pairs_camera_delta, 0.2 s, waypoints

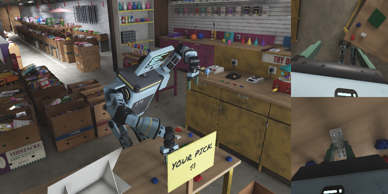R 155 418 1456, 5 92 38, 90 -21 39, 30. L 382 -89 1809, 5 92 38, -64 32 -70, 110. Base. Camera 984, -4 -92 -38

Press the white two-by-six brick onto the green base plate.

R: position x=+28 y=-31 z=+29 rotation rx=+0.6 ry=+12.7 rz=+5.2 grip=-30 | L: position x=+0 y=+0 z=+0 | base forward=+0 left=+0 turn_left=+0.0
